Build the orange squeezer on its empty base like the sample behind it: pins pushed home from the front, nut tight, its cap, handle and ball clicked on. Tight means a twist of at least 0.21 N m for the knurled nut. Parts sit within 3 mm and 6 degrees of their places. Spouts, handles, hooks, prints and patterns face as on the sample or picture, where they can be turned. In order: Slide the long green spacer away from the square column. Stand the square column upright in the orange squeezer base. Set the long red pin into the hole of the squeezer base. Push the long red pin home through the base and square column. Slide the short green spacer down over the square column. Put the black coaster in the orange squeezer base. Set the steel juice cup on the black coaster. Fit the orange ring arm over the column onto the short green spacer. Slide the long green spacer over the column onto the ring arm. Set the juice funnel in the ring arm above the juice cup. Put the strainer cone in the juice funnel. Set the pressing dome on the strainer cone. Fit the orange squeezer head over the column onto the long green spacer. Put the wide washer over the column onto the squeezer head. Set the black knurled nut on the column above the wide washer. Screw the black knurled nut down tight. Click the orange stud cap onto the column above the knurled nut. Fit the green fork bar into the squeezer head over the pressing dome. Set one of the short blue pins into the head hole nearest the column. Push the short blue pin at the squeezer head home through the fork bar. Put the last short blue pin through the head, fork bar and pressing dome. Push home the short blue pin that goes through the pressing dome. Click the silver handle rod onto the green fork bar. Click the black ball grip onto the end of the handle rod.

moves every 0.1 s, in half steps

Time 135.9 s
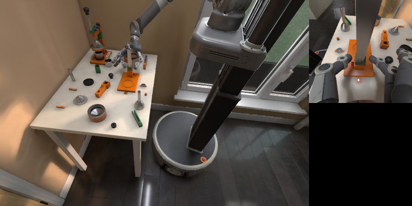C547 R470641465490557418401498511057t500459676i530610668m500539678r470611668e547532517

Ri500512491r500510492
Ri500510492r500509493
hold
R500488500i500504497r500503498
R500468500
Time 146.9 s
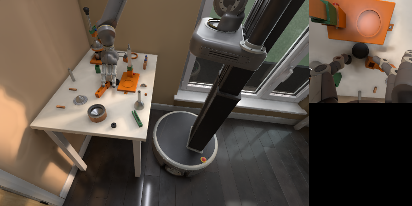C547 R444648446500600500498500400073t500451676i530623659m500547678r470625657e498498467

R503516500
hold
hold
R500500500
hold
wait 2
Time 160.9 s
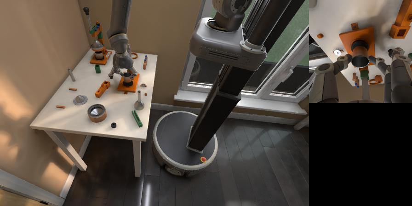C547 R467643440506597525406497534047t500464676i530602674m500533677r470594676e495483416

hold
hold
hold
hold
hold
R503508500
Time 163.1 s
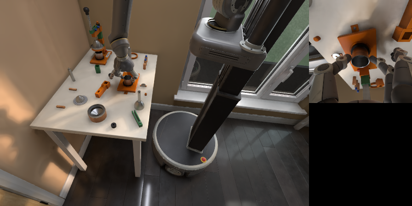C547 R467648439506597524406497534054t500460676i530601674m500537678r470594676e493487416

Rt500493500i500515490r500520489
Ri500515489r500520488
Ri500508494r500516489
R500496500i500505496r500511491
R500472500i500505496r500507494
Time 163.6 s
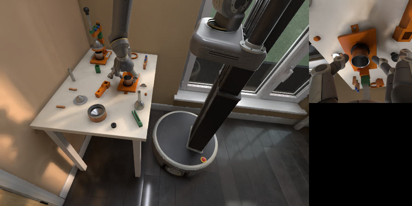C547 R467648440506597524406497534067t500454676i530614666m500544678r470622660e493487416

R498446501i500505496r500503497
R488442507501502502500i500505496r500503497
R474452515503504500500i500505496r500505496
R451456524506508495500i500505496
R436454538508512494500i500505496
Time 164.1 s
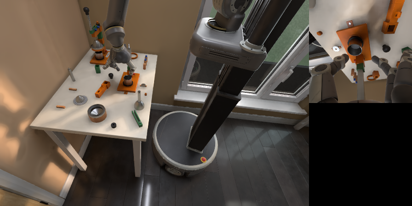C547 R461634443507596526407496537067t500454676i530620661m500544678r470622659e498478419

R430454554511514494500i500505496e493508528
R434456566514514495500e489514526
R447462579512512496500e489516526
R462468590511510494500i500502498
R481478599511508494500
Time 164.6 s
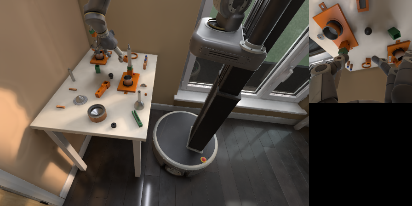C547 R447623460515593534412497547067t500454676i530623659m500544678r470623658e496481427

R496488602509506496500
R513498605508504497500
R522504603508502497500
R526508603508500497500
R527512600508498497500
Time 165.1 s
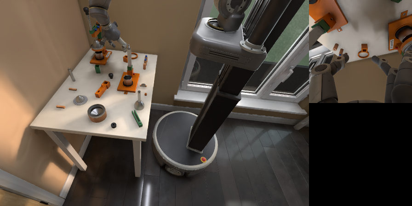C547 R450622491521589540414497551067t500454676i530623659m500544678r470623658e494485438

R526520595506498498500
R523526585504496499500
R518534569504496499500
R512540546504496499500
R506554525503496500500
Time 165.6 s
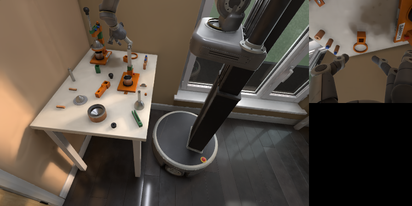C547 R455630512521587544412497548067t500454676i530623659m500544678r470623658e492493447

R504564515500496500500
R502566509
R500558503501498502500
R500534500
hold
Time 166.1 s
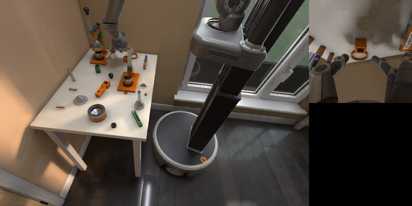C547 R456645514521587545412497546067t500454676i530623659m500544678r470623658e488505448

R500498500
R500500500500500500500
hold
hold
R500498500
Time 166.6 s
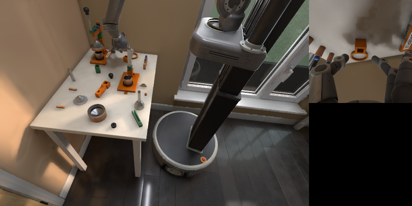C547 R456645514520587545411497546067t500454676i530623659m500544678r470623658e488505448

hold
hold
hold
R500518500
R498534501
R498538501502500499500
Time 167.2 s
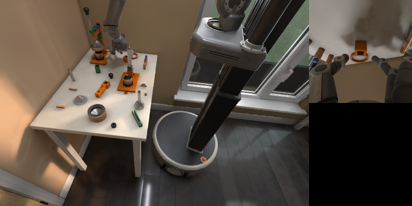C547 R455649514520587545412497547067t500454676i530623659m500544678r470623658e488509449

R500532500
R500526500
R501518502
hold
hold
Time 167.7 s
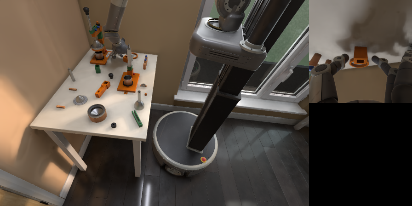C547 R456655515521586546412497546067t500454676i530623659m500544678r470623658e486515449

hold
hold
Rt500504500i500502498m500496500r500501499
Rt500512500m500488500
R500500500m500488500
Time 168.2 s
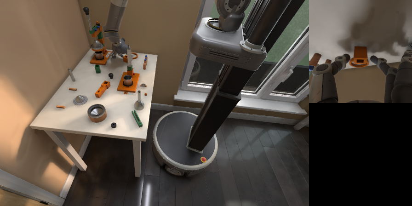C547 R456655515521586546411497546054t500460676i530622659m500537678r470623659e486514449

Rt500512500m500488500r500502498
Rt500512500m500489500
Rt500505499i500502498m500492498r500501499
Rt500502500i500503497m500498500r500503497
Rt500505499i500502498m500492498r500502498
Rt500515496i500499500m500479493r500499500
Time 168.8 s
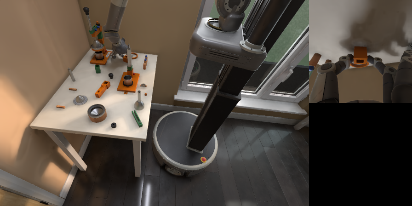C547 R455655515521586546411497546034t500469676i530621660m500527678r470621660e486514449

Rt500523492i500496503m500467486r500496504
R500496500t500524491i500494505m500466485r500493505
R500480500i500495504m500466485r500494505
R500458500500502500500t500522492i500496503r500492506
R500430500500514500500i500496502m500467486r500492505e513448508
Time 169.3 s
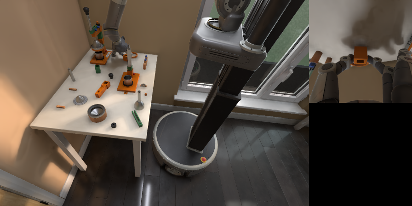C547 R455651515521586546412497547030t500472675i530612668m500525677r470612668e487511448

R497410500500528500500t500521492i500497502m500468486r500495503e517444513
R496408501500542500500t500521493i500498501m500468487r500498501
R497416500499554498500i500495503r500496502
R499420498499560498500i500496503m500469487r500495503
R499422498499562498500t500520493i500496502r500495503
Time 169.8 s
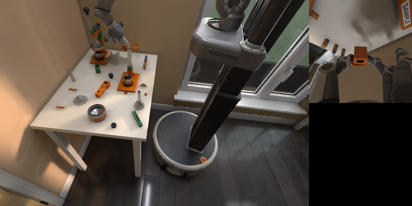C547 R455627514537587533438496578030t500472675i530606672m500525677r470603673e491500452

R499422496502562499500i500498501r500496502
R501424494502562499500i500501499
R501424492499560498500i500498501m500470488
R503424490499560498500r500498501
R505424486499562498500
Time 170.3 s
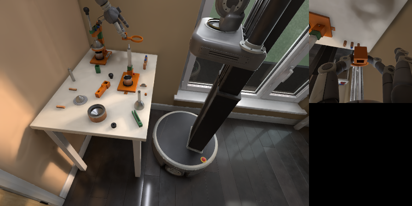C547 R456606512549587508490496599030t500472675i530602673m500525678r470599675e493499457

R506426481499562498500
R509428478499560498500t500519493i500498501r500498500
R511430472499560498500
R513436463499560498500r500498501
R513442458499558498500
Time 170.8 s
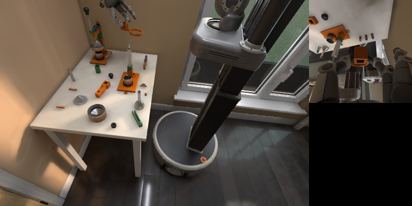C547 R458589506547587483541496591030t500472675i530600674m500525678r470596675e498490460

R515454454499554498500
R518466450499552498500
R520478443499552498500
R521488437499554498500
R522494432497556500500
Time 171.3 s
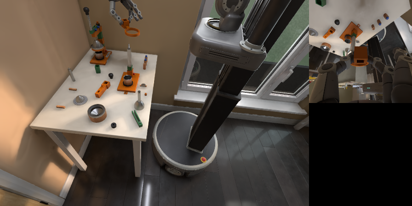C547 R462579489530587460584496554030t500472675i530600674m500525678r470595676e504475454

R523498431498558501500
R525502429500558500500
R523502431499554498500
R521504437499546498500
R518508447500534500500
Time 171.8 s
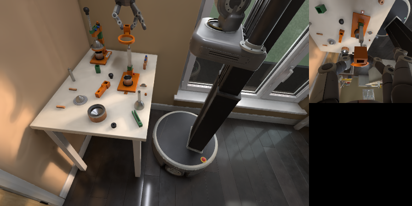C547 R468580470506586450600496505030t500472675i530600674m500525678r470595676e513461442

R513516463500522500500
R508524477499512498500
R504536489499506498500
R502542496e486516511
R500528500
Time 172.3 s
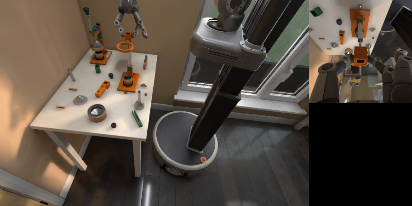C547 R470588463500586450600496492030t500472675i530600674m500525678r470595676e512461440

hold
hold
hold
hold
hold
hold
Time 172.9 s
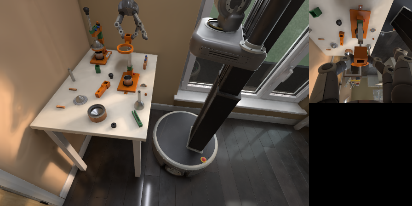C547 R470589464500586450600496493030t500472675i530600674m500525678r470595676e512462440

R501508502498500501500
R501518502496500501500
R501524502493500500500
R501522502493500500500
R501518502
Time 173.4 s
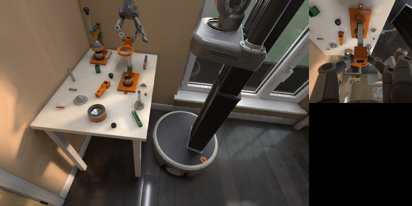C547 R470594464500584446600496493030t500472675i530600674m500525678r470595676e509465444

R500518500
R500526500
R500534500
R500544500
R500556500
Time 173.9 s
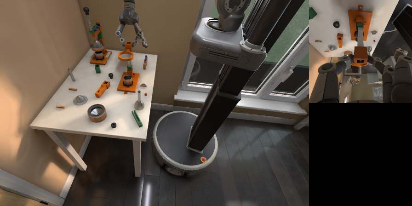C547 R470603464500584446600496493030t500472675i530600674m500525678r470595676e505471446

R500564500
R501568502
R501564502
R500556500
R500548500
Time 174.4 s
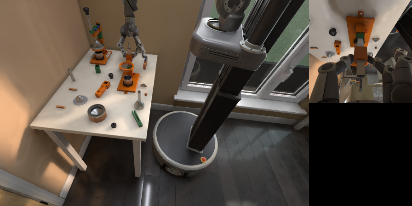C547 R470621464500584446600496493030t500472675i530600674m500525678r470595676e498483450

R500540500
R500532500
R500526500
R501518502
R501510502
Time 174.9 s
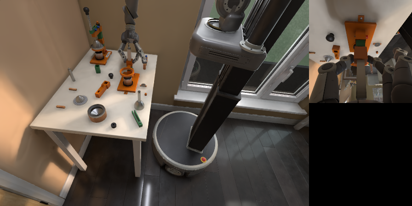C547 R470630464500584446600496493030t500472675i530600674m500525678r470595676e495490452

hold
hold
hold
R500500500t500510497i500499500m500484495
Rt500501500i500499500m500499500
Rt500498500i500501500m500501500
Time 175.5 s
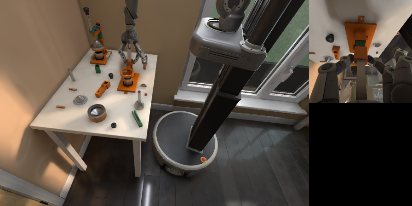C547 R470630464499584446600496493033t500471676i530599675m500527678r470595676e495490452

Rt500497500i500501500m500502500
Rt500496500m500503500
Rt500492500i500506496m500508500r500508496
Ri500513492m500508500r500517490
Ri500515490r500521487
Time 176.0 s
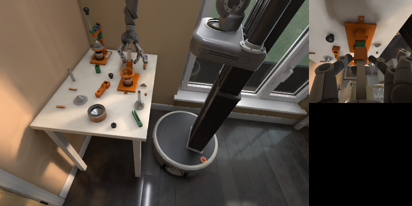C547 R470630464499584446600496493049t500463676i530609669m500535678r470607670e495490452

Ri500514490r500518487
Ri500511491r500513490
R500490500i500509493
R500474500r500505496
R500466500
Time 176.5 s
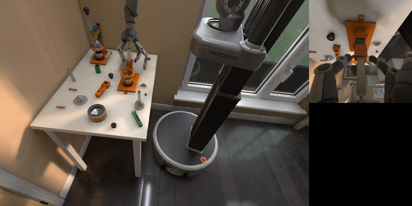C547 R470627464499584446600496493052t500461676i530624658m500537678r470624658e496488451

R500468500i500501499
R498472507
R496474518
R491478534502496499500
R485486554504490499500
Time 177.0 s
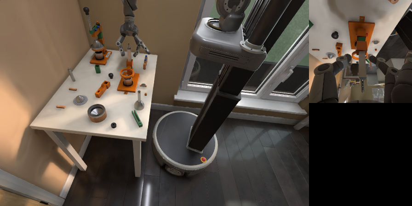C547 R468619469501585447600496495052t500461676i530624657m500537678r470625657e498484451

R474494566507486500500
R462498573510484500500
R448502568516482501500
R435508550518484501500
R425514526522486503500
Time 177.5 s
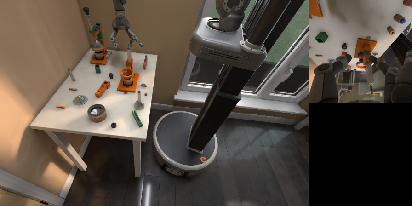C547 R455620487508591459599496510052t500461676i530625657m500537678r470625657e495493455

R418520503526488505500
R415522483531490505500
R416524467535492507500
R420526459536494508500
R427526459538494507500
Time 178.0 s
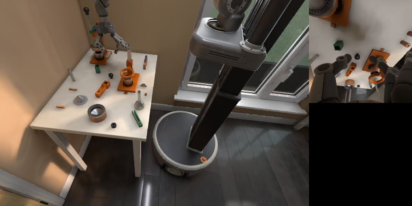C547 R433627482507599488598496517052t500461676i530625657m500537678r470625657e488500438

R434524462538496507500
R435524463537498510500
R441524467536500508500
R447522472533500508500
R455524479526500508500
